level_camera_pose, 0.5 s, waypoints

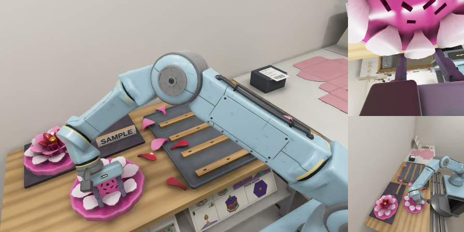R -238 562 400, 21 88 -42, 87 2 48, 52. Base. Camera 615, -5 59 81, 100 8 0
R441640350521588458587502548052 B500500500

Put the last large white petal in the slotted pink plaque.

R441642350521588458587502548044
